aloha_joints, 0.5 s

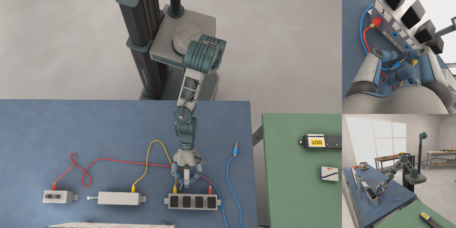R joints 35 57 29 118 -17 -16 72, 279 -629 43, 26 -74 -62, -94 -34 0, 21, tips 0 -20 158, 27 0 157, 0 20 158, 24 0 99. Torso joints 552. Base. Camera 307 -721 1292, -15 27 -95, 94 35 -5
[0.603, 0.990, 0.510, 2.059, -0.293, -0.278, 1.253, 0.13, 0.000, -0.020, 0.158, 0.027, 0.000, 0.157, 0.000, 0.020, 0.158, 0.024, 0.000, 0.099, 0.552, 0.000, 0.000, 0.000]

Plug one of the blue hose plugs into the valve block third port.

[0.485, 1.007, 0.449, 2.096, -0.077, -0.252, 1.498, 0.13, 0.000, -0.020, 0.158, 0.027, 0.000, 0.157, 0.000, 0.020, 0.158, 0.024, 0.000, 0.099, 0.552, 0.000, 0.000, 0.000]
